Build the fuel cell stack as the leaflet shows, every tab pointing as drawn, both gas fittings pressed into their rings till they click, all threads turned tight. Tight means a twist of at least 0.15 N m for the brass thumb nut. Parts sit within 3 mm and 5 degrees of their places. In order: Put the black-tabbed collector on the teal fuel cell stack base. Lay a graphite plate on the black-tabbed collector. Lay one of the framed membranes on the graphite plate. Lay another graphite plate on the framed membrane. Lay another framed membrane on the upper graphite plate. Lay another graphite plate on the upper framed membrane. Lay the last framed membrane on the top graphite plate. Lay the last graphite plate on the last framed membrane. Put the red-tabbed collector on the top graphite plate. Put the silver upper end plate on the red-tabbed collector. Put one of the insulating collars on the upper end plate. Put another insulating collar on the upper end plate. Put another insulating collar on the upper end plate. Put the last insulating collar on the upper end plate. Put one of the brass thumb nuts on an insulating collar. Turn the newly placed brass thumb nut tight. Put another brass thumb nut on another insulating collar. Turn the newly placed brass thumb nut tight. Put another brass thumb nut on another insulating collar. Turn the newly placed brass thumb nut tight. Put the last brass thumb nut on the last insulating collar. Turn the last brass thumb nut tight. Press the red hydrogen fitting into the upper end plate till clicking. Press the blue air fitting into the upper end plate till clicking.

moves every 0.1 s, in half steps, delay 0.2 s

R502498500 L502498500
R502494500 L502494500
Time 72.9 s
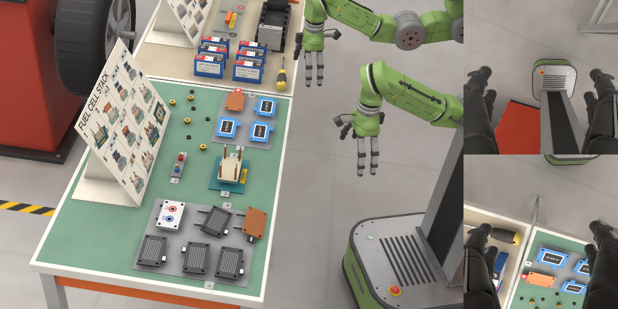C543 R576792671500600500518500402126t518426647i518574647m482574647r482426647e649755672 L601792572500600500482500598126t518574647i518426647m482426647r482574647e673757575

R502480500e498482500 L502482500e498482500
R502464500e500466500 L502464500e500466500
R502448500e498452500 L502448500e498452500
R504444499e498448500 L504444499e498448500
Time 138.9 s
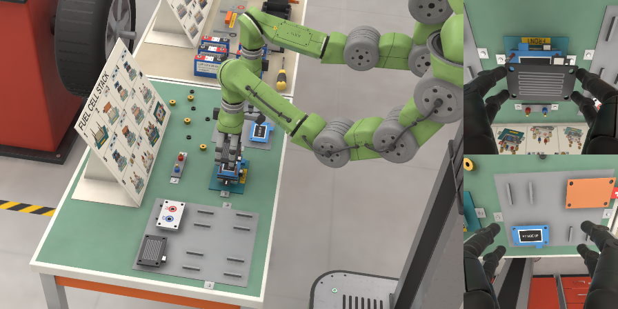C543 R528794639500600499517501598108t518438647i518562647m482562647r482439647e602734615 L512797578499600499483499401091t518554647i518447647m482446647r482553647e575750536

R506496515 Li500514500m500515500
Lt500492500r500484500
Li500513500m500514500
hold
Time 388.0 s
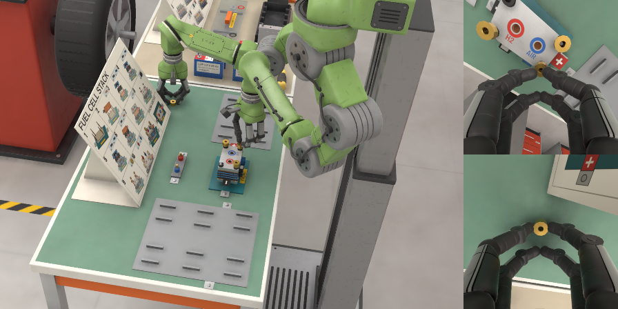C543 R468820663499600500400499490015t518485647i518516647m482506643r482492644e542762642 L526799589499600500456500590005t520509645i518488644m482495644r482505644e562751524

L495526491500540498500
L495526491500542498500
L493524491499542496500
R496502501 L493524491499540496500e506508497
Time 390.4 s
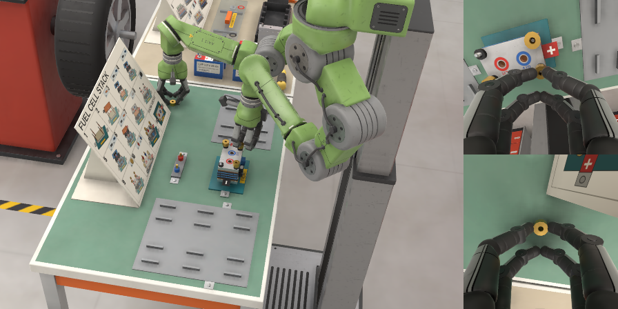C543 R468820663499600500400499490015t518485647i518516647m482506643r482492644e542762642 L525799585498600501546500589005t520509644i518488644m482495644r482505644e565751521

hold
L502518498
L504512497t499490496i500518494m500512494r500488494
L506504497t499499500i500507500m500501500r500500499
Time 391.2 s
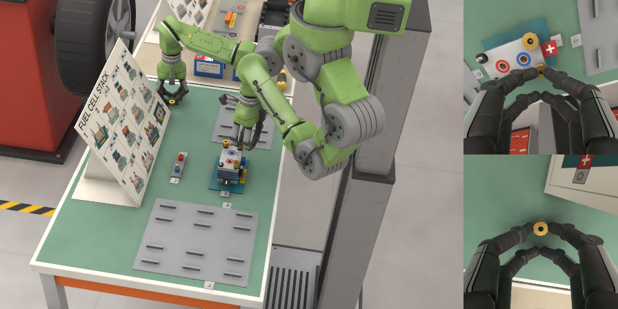C543 R467820663499600500400499490015t518485647i518516647m482506643r482492644e542763642 L525798585500600500549500587009t519513646i518487646m482489646r482511646e565750521

Lt499500500
hold
hold
R502486500502500498500 L495490495t500502500i500498500m500498500r500502500
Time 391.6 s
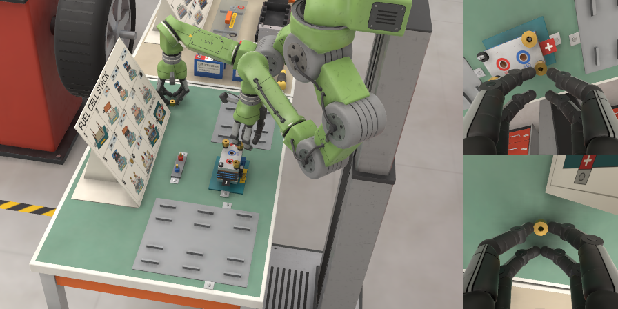C543 R467820663499600500400499490015t518485647i518516647m482506643r482492644e542763642 L525797585500600500550500586013t518515647i518486647m482486647r482515647e565749521

R502470502 L486482490500498500500
R502450516500496500500 L460484475500494500500m500498500
R506436525500490500500 L434492461500490500500
R511410509500478500500 L414496449500488500500
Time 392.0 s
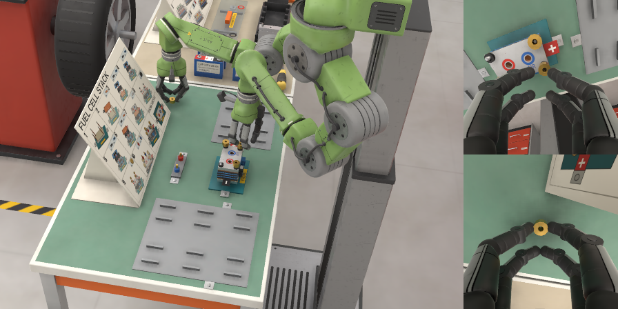C543 R468815664500600500401500489015t518485647i518516647m482506643r482492644e541761643 L521794583501600500549500587016t518516647i518484647m482484647r482516647e566748522

R517398477500466498500 L408496446500486502500
R526416438500440498500 L404494445498486502500
R536452408500416498500 L403494443498486502500
R543480391500402498500 L403494441498486502500
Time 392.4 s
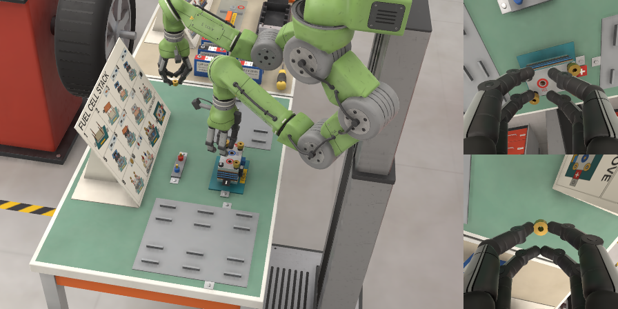C543 R471797661500600500406500465015t518485647i518516647m482506643r482492644e542756642 L503793573501600500540499591017t518517647i518484647m482484647r482516647e565746530

R545492389500400498500 L405494440498486502500
R547498388500398498500 L403494443498488502500
R547500390500398498500 L403494443498488502500
R545500391498398498500 L405494442499484504500
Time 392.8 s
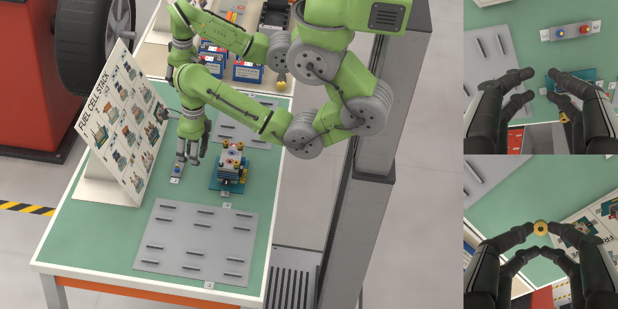C543 R480794636500600501458501409015t518485647i518516647m482506643r482492644e553754635 L480792559502600500531499595017t518517647i518484647m482484647r482516647e554745537

R545500391498398498500 L409494438501482504500
R547498388498396500500 L415494427500476502500
R547498388498396500500 L424496418498470502500
R547498390498398498500e517484492 L434498418498468502500
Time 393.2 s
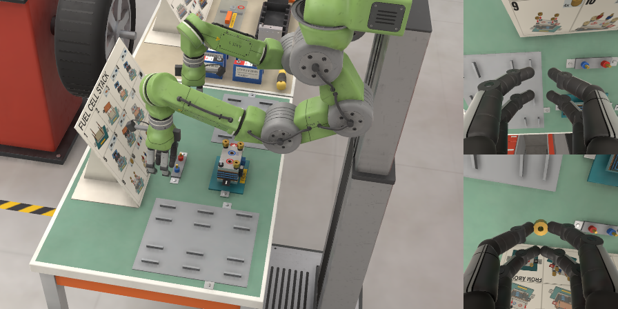C543 R488794617499600501519501402015t518485647i518516647m482506643r482492644e561753632 L464792548501600501519499598017t518517647i518484647m482484647r482516647e538744538

R547500390500398498500e511484490 L443498425498470502500
R547500390500398498500e504486487 L456498444498478502500
R547500390498398498500e498488484 L473500465498486502500e472508490
R548498392498398498500 L488500486e487510496
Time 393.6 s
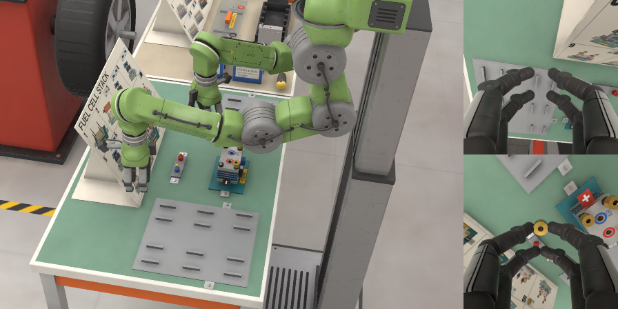C543 R497793595500600501579501439015t518485647i518516647m482506643r482492644e563750629 L452791533501600500499500600017t518517647i518484647m482484647r482516647e527742535

R548498392498400500500e494492487 L497498496e496504499
R543496399496406501500
R540498412498416498500
R529498435498438498500
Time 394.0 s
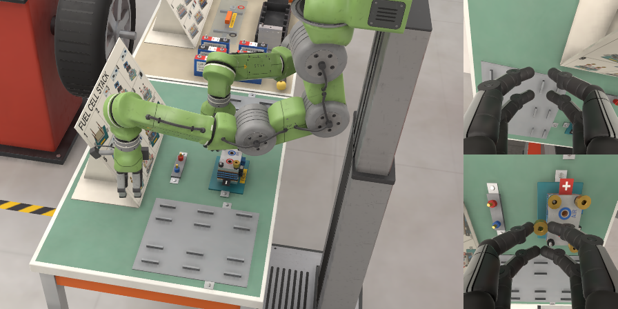C543 R506793573499600501600501503015t518485647i518516647m482506643r482492644e561747624 L450791531501600500497500600017t518517647i518484647m482484647r482516647e526743535

R519498459498460500500
R509498481498480500500
L502498502
hold
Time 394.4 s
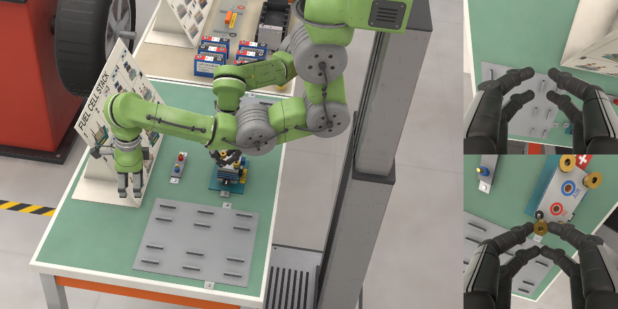C543 R509793563500600501594500535015t518485647i518516647m482506643r482492644e560746620 L450791531500600500497500600017t518517647i518484647m482484647r482516647e526743535

L504498501500498500500
hold
hold
hold
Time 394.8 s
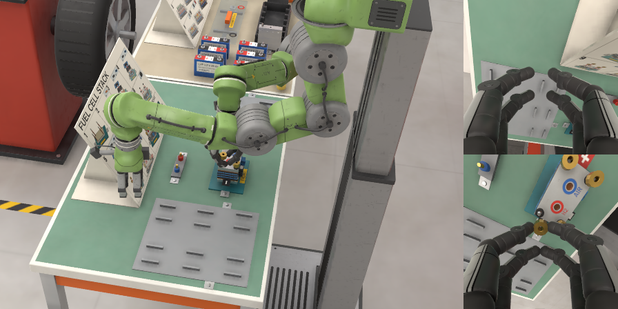C543 R510793563500600500594500535015t518485647i518516647m482506643r482492644e560746620 L450791531500600500496500600017t518517647i518484647m482484647r482516647e526743535

hold
R503500504
L501498504
hold
L503498504
hold
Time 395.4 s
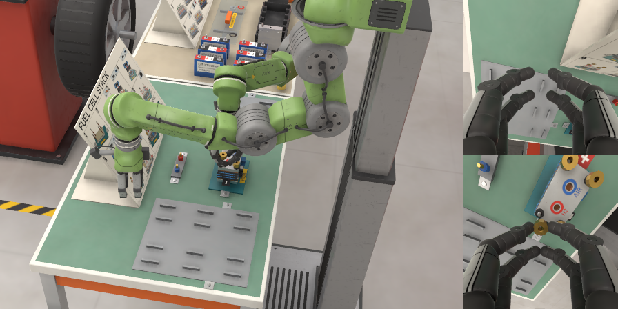C543 R510793563500600500594500535015t518485647i518516647m482506643r482492644e560746620 L450791531501600500496500600017t518517647i518484647m482484647r482516647e525743535

hold
R501506504
R499514506
R497520508
R497522508
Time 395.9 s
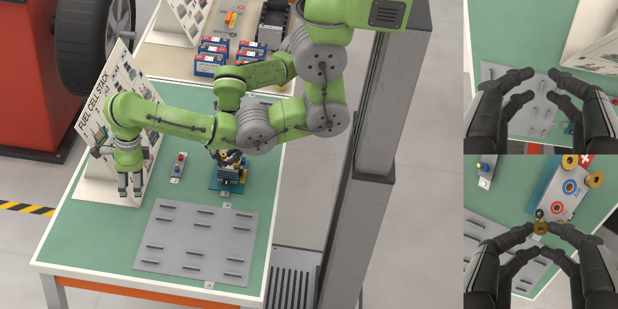C543 R509794564500600500594500535015t518485647i518516647m482506643r482492644e560746621 L450791531501600500496500600017t518517647i518484647m482484647r482516647e526743535

R499518506
R501512504
R500508502
R502508502
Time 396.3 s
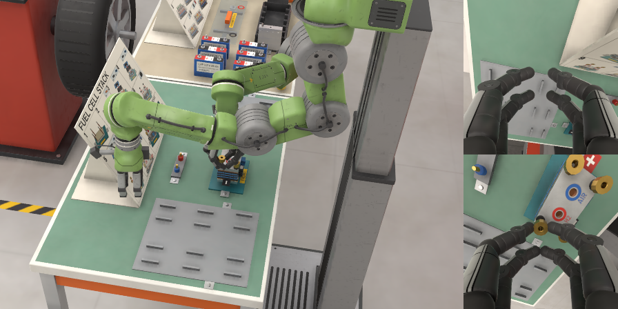C543 R509798565500600500594500535015t518485647i518516647m482506643r482492644e560748621 L450791531501600500496500600017t518517647i518484647m482484647r482516647e526743535

hold
hold
hold
R500502500500524500500
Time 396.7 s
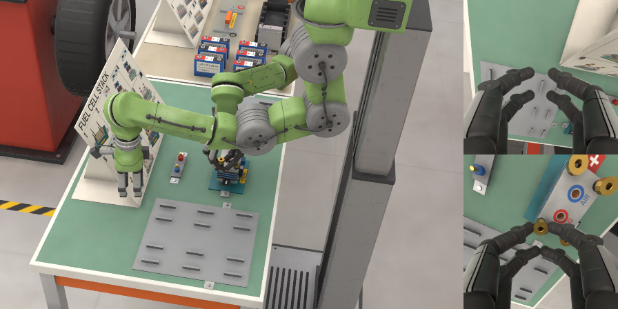C543 R508799565500600500594500535015t519485647i518516647m482506643r482492644e560749621 L450791531501600500496500600017t518517647i518484647m482484647r482516647e526743535

R496502499500550498500
R492502499500580498500
R488502502500602500500
R487502506500616500500
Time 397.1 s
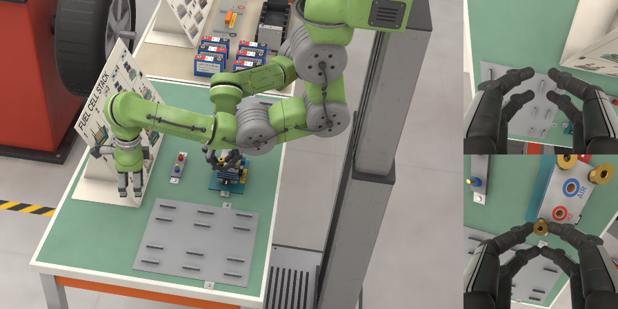C543 R507800565500600500600500505015t518484647i518515647m482506643r482492644e559750620 L450791531501600500496500600017t518517647i518484647m482484647r482516647e526743535

R487502508500618500500t500510496m500498499r500503499
R489502512500618500500
R492502515500618500500
R494502517500620500500
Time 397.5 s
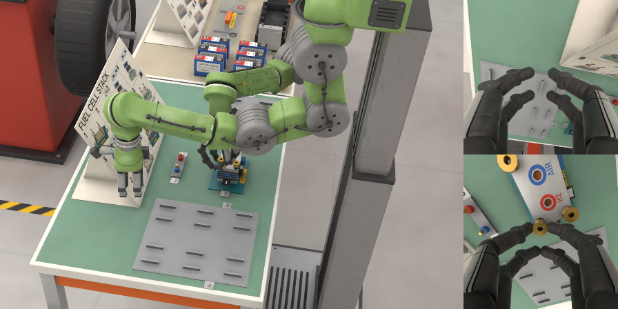C543 R504800566500600500573500431015t518484647i518515647m482506643r482492644e557753619 L450791531501600500496500600017t518517647i518484647m482484647r482516647e526743535

R497502519500618500500i500488495m500497499r500503498
R500502518500618500500t500511496i500487495
R505502520500618500500m500496499
R509502519500618500500i500486495m500496498r500504498
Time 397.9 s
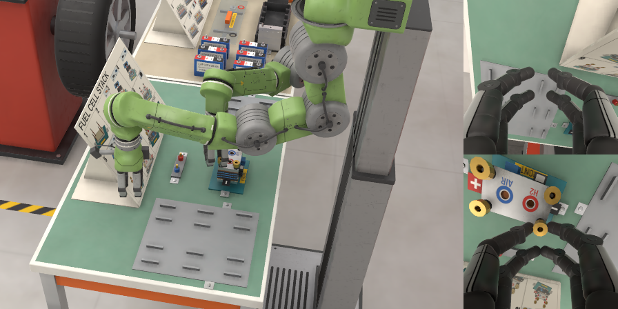C543 R502800569500600500498500400014t518485647i518515647m482506643r482493643e557757620 L450791531501600500496500600017t518517647i518484647m482484647r482516647e526743535

R512502516500618500500m500496498
R514502514500618500500e509512507
R516500512500616500500e510508511
R516500510500596500500e509508509
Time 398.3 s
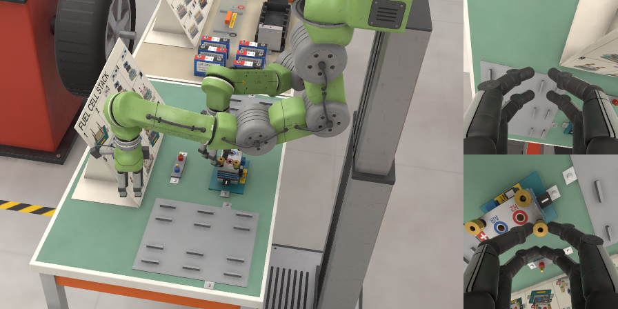C543 R504800573500600500419500441014t518485647i518515647m482505643r482492643e559760622 L450791531501600500496500600017t518517647i518484647m482484647r482516647e526743535

R513502506502566500500t500508497i500489496m500497499r500503499e505508505
R504502501502516500500t500503499i500496499m500499500r500501500e500502500
R498502498500468500500t500499500i500499500m500501500r500499500
R492500497500424500500t500498500i500501500m500501500r500499500
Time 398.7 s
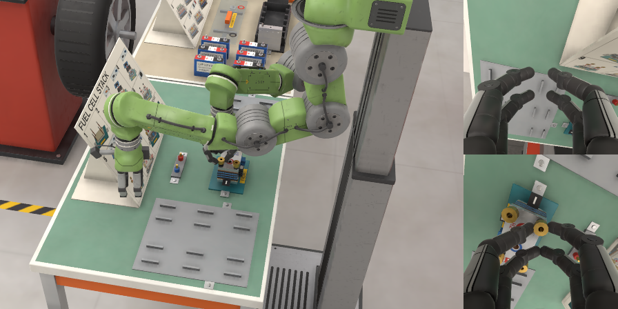C543 R506800574500600500404500474015t518485647i518516647m482505643r482492644e560761623 L450791531501600500496500600017t518517647i518484647m482484647r482516647e526744535

R489502493500396500500t500498500i500501500m500502500r500498500
R488500488500384500500t500497500i500502499m500503500r500497500
R492498485500382500500t500497500i500503499m500503500r500497500
R496498484498384500500m500505501r500497501
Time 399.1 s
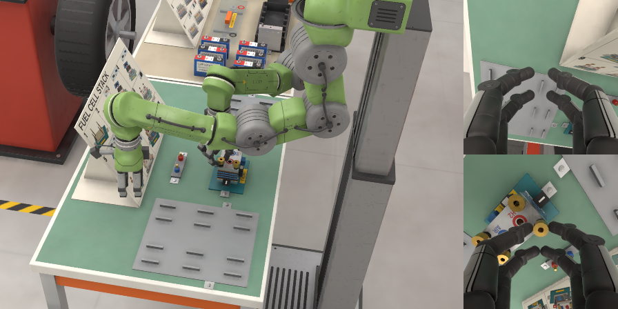C543 R503800572500600500439500421020t518482647i518518647m482507643r482490644e558759622 L450791531501600500496500600017t518517647i518484647m482484647r482516647e526743535

R500498484498384502500i500501500m500507502r500495502
R504498483498382502500m500508502r500494502
R506498485500382500500t500501500m500507502r500495502
R508498487500384500500r500496501
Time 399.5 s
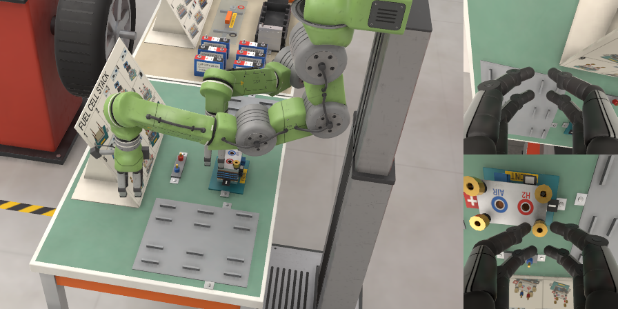C543 R503800568500600500517500401024t518480647i518520646m482514645r482485645e557756620 L450791531501600500496500600017t518517647i518484647m482484647r482516647e526743535

R512500486500384500500
R517500490498384500500
R519498491498384500500
R520498495500384500500
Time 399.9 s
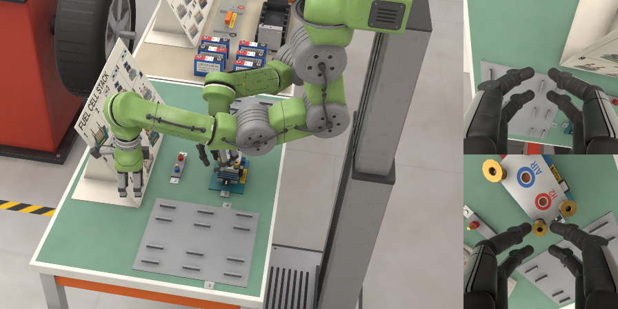C543 R505800565500600500589499454023t518481647i518520646m482518646r482481646e558753619 L450791531501600500496500600017t518517647i518484647m482484647r482516647e526743535

R520498499500388500500t500504499i500498500m500498500r500502500
R517500504500406500500t500506499i500496500m500496500r500504500
R513500504498430500500t500501499r500504500
R508500503498462500500t500499500i500496500m500496500r500504500
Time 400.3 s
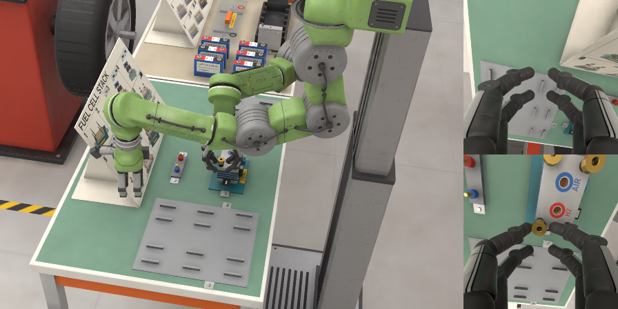C543 R508800565500600500597500524018t518483647i518517646m482516646r482483646e559750621 L450791531501600500496500600017t518517647i518484647m482484647r482516647e526743535

R506500501500486500500t500504499i500496499m500497499r500504499
Rt500511496i500489495m500489495r500511495
R502498500t500517493i500481491m500482491r500518491
R502498500500504500500t500517493i500479491m500483492r500517492
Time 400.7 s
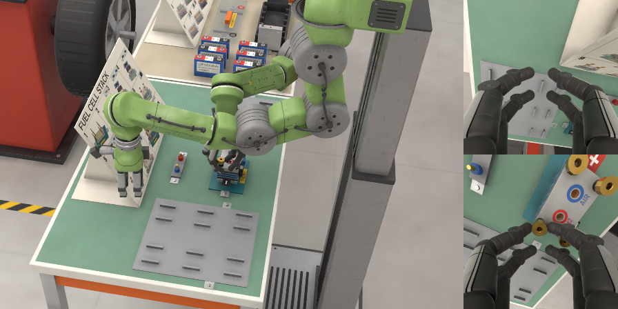C543 R509800565500600500594500535016t518483646i518515646m482511645r482489645e560750621 L450791531501600500496500600017t518517647i518484647m482484647r482516647e526743535

R498496500500524502500t500517493i500479491
R494496501500550502500m500489495
R490496501500580502500e491500493
R486496502500602500500e489504491 Le498496500
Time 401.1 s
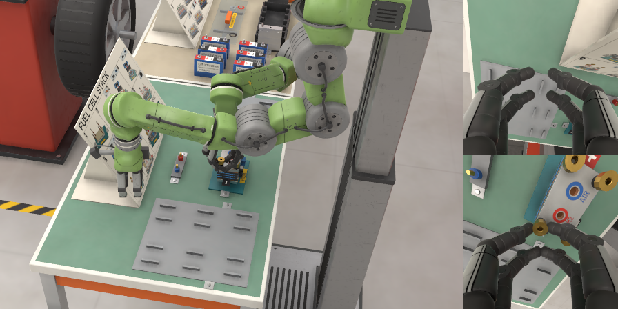C543 R508800565500600500598500519014t518485646i518515646m482506642r482494642e560750621 L450791531501600500496500600017t518517647i518484647m482484647r482516647e526743535

R484496504500614500500
R485496508500616500500
R488496512500616502500
R490496516500616502500
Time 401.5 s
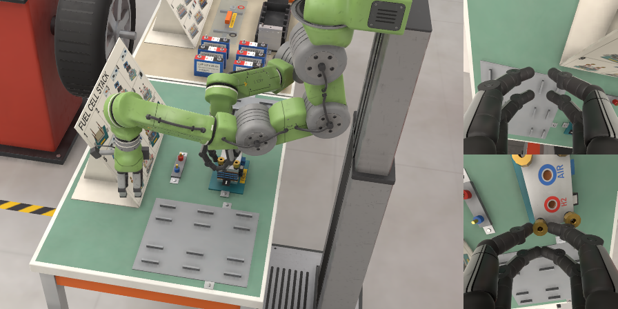C543 R504800565500600500584500446014t518485646i518515646m482506642r482494642e558752619 L450791531501600500496500600017t518517647i518484647m482484647r482516647e526743535

R494496517500616500500
R497498519500616500500
R500498518500618500500
R504498518502618500500
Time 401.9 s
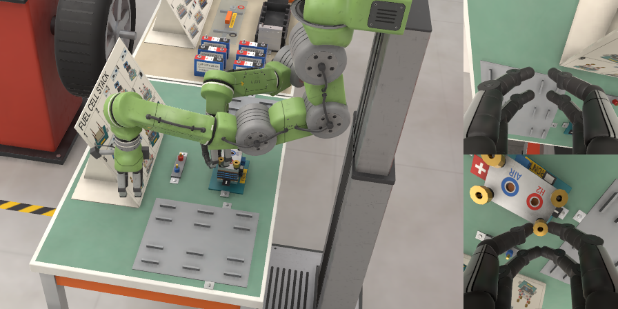C543 R502800568500600500518500402014t518485646i518515646m482506642r482494642e557756620 L450791531501600500496500600017t518517647i518484647m482484647r482516647e526743535

R508498517500616498500
R510498517500616498500
R514498514500616500500e508506511
R516496512502612500500e509508507 Le498496500
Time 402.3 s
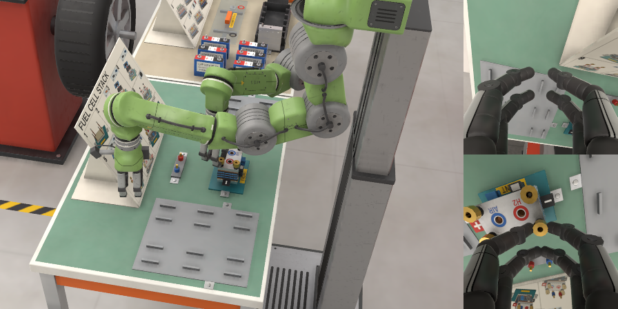C543 R503800572500600500432500427014t518485646i518515646m482506642r482494642e558760622 L450791531501600500496500600017t518517647i518484647m482484647r482516647e526743535

R515496508500594500500
R511498505500566500500t501512495i500483493m500491496r500509496
R504498501500516500500t500504499i500494498m500497499r500503499
R498498498500466500500t500499500i500501500m500501500r500499500
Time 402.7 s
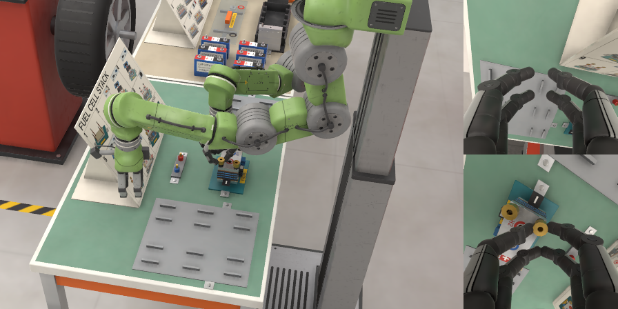C543 R506800574500600500404500473014t518485646i518515646m482506642r482494643e560762623 L450791531501600500496500600017t518517647i518484647m482484647r482516647e526743535

R491498495500422500500i500501500m500501500r500499500
R489498491500398500500t500499500i500502500m500502500r500498500
R490500489500386500500t500498500i500502500m500502500r500498500
R492500487500384500500
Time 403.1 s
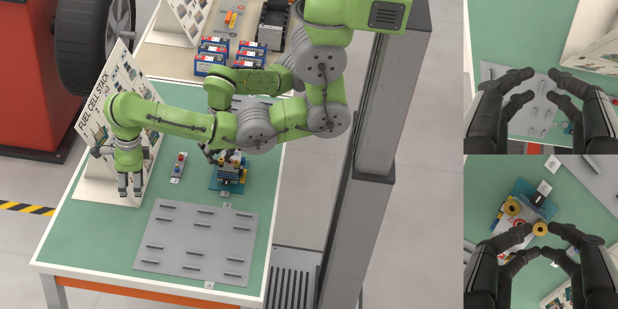C543 R504800573500600500424500435018t518482647i518517647m482508643r482492643e559760622 L450791531501600500496500600017t518517647i518484647m482484647r482516647e526743535

R496498484500382500500t500499499
R498498484498382500500m500505502r500495502
R502498484498384500500m500508503r500492503
R506500485500384500500i500501500m500508503r500492503
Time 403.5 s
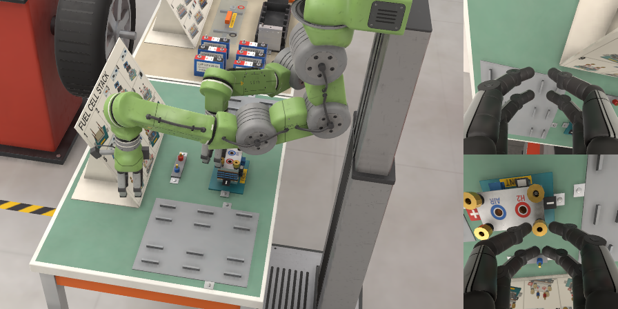C543 R502800569500600500496500400021t518481646i518519647m482510643r482490644e557757620 L450791531501600500496500600017t518517647i518484647m482484647r482516647e526743535

R510498484500384500500t500500501m500506502r500494502e501480496
R514498486500384500500e504480499 Le498508500
R517498490498384500500r500498500e508480503 Le498512500
R519502493500384500500m500501500
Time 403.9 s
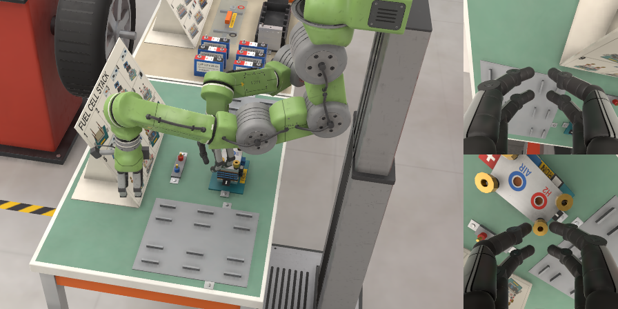C543 R504800566500600500571500429022t518481647i518519647m482518646r482482647e557753619 L450791531500600500496500600017t518517647i518484647m482484647r482516647e526743535

R518498496498384500500m500501500r500499500
R520500499498386500500t500504500i500497500m500498500r500503500
R517498504498406500500t500506500i500495500m500496500r500504500
R513498504500432502500i500495500m500496500r500505500
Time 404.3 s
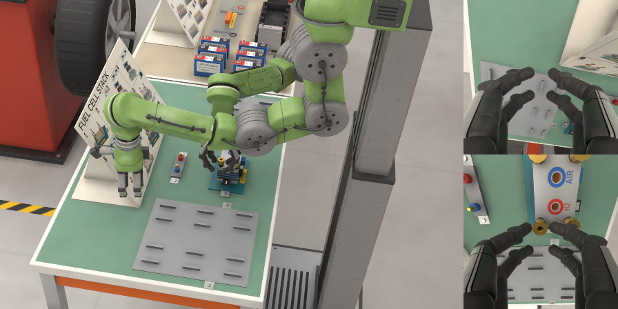C543 R507800565500600500599500512019t518483647i518518647m482518646r482482646e559750620 L450791531501600500496500600017t518517647i518484647m482484647r482516647e525744535

R508498503500464500500t500502499i500498499m500499500r500501500
R504500501500486500500t500508497i500490496m500493497r500508497
Rt500513494i500483492m500485493r500515493
Rt500516493i500479491m500482492r500518492
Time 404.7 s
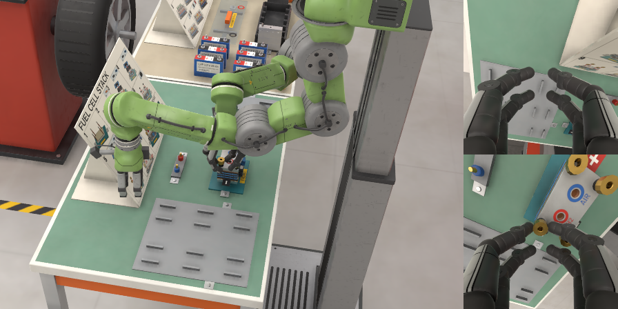C543 R508800565500600500594500535015t518485647i518516646m482512645r482489645e560749621 L450791531501600500496500600017t518517647i518484647m482484647r482516647e525744535

R502498500500504500500r500512494
R500498500500524500500t500516493i500479491m500490496r500510496
R496496499500548500500r500509496
R492498499500578500500t500515494i500480492m500491496
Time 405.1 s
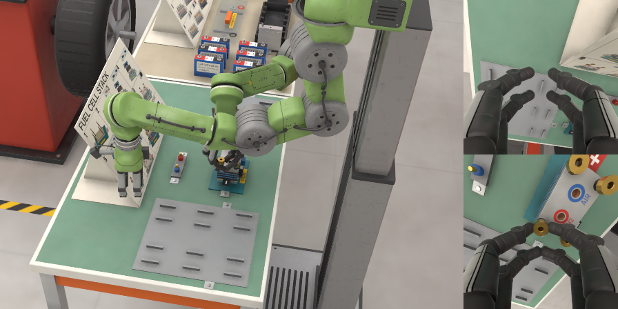C543 R508800565500600500597500524014t518485647i518515646m482506642r482494643e560749621 L450791531501600500496500600017t518517647i518484647m482484647r482516647e525744535

R488498502502602500500
R486498504502614500500t500514494i500482493m500492497r500508497
R487498508500616500500m500493497r500507497
R489498512500618502500t500513494i500483493m500494497r500506497
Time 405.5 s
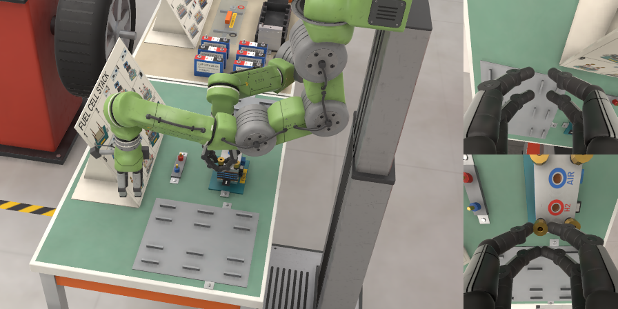C543 R505800565500600500594500465014t518485647i518515646m482506643r482494643e558752619 L450791531501600500496500600017t518517647i518484647m482484647r482516647e526744535

R492498513500618500500t500513495i500485494m500495498
R494498515500616500500t501512495r500505498
R497498519500616500500
R500498518500616500500i500486494m500495498
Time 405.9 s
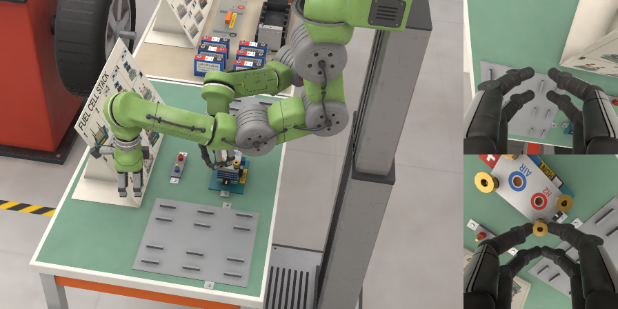C543 R503800568500600500538500407014t518485647i518515646m482506643r482494643e557755620 L450791531501600500496500600017t518517647i518484647m482484647r482516647e526744535

R504498518500618500500
R509498519500618500500
R510498517500616500500
R514498514500616500500m500496498r500504498
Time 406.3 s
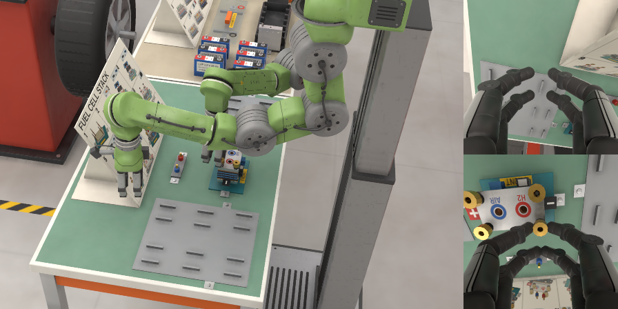C543 R503800571500600500457500410014t519485647i518516646m482506643r482494643e558759621 L450791531501600500496500600017t518517647i518484647m482484647r482516647e526744535

R516498512500614498500
R515498508500594498500
R511498505500566500500t500509497i500488496
R504498501500516500500t500503499i500496499m500499500r500501500
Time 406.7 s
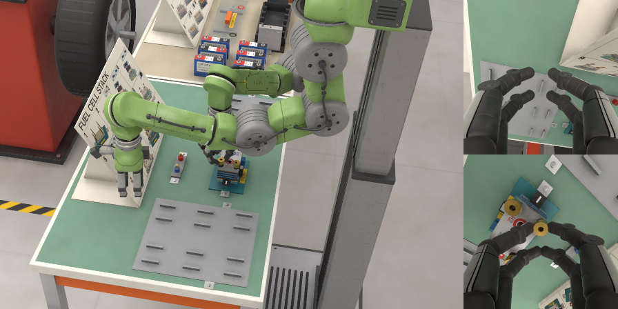C543 R506800574500600500405500470014t519485647i518516646m482506643r482494643e560762623 L450791531501600500496500600017t518517647i518484647m482484647r482516647e526744535

R498498498500466500500t500499500i500501500m500501500r500499500
R491498495500422500500t500499500i500501500m500501500r500499500
R489500491500396500500t500498500i500502500m500502500r500498500
R488500489500386500500t500498500i500502500m500503500r500497500
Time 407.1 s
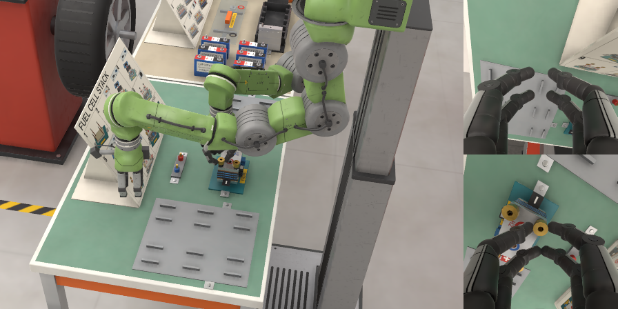C543 R504800573500600500418500443018t519483647i518518647m482508643r482493643e559762622 L450791531501600500496500600017t518517647i518484647m482484647r482516647e526744535

R492498487500384500500t500497499i500503499m500503500r500497500
R496498484500384500500i500501499
R500500484500382500500t500499500m500505502r500494502
R504500483498382500500m500507502r500493502
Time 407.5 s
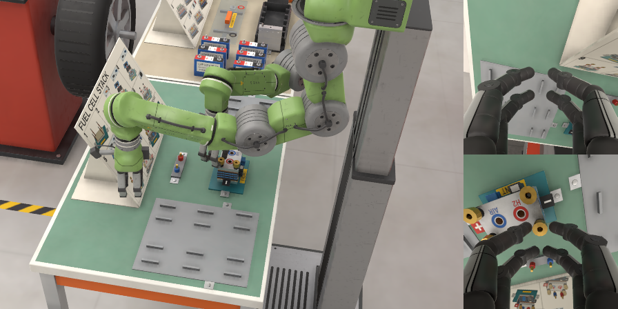C543 R503800570501600501475501403023t519480646i518520646m482510643r482490643e557758620 L450791531501600500496500600017t518517647i518484647m482484647r482516647e526744535

R506498485498384500500m500507502r500493502
R510498484498384500500i500500501
R512498486498384502500m500503501r500497501
R517500490500384502500
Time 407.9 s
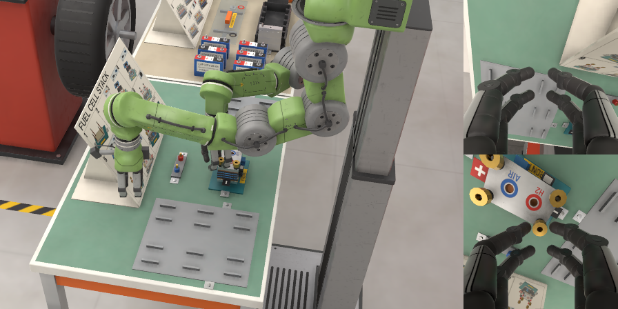C543 R503800566500600500563500422023t519480647i518520646m482518646r482482646e557755619 L450791531501600500496500600017t518517647i518484647m482484647r482516647e526744535

R517498494500384500500
R520500497500384500500
R518498500498388500500t500504500i500497500m500498501r500502501
R518500501500406500500t500506500i500494500m500496501r500504501
